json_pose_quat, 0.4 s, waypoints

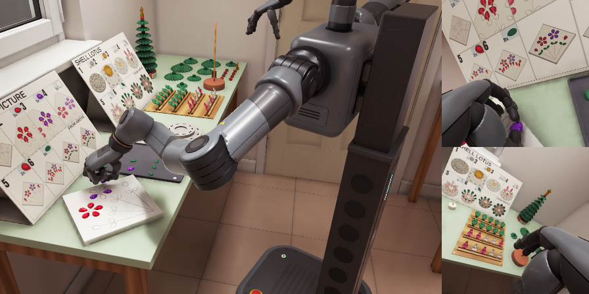R 418 -299 1096, 0 1 -100, 100 0 0, 96, tips 17 -13 122, 29 106 123, 6 107 125, -18 107 121. L 524 432 793, 6 -5 -100, -64 -77 1, 4, tips 17 -31 107, 25 -59 109, 6 -45 65, -13 -42 58. Camera -251 1021 1455, 46 -73 -50, -83 -55 3
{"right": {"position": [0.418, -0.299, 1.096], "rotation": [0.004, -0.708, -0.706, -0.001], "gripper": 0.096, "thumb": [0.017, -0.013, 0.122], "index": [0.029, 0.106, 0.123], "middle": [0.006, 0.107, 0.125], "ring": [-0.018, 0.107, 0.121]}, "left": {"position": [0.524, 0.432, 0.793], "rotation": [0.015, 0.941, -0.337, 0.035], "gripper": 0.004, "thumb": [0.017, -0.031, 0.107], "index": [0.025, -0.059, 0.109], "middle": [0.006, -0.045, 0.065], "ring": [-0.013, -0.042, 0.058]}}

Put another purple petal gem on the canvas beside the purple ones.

{"left": {"position": [0.518, 0.446, 0.794], "rotation": [0.015, 0.939, -0.342, 0.035], "gripper": 0.000, "thumb": [0.018, -0.034, 0.106], "index": [0.025, -0.055, 0.108], "ring": [-0.013, -0.041, 0.059]}}
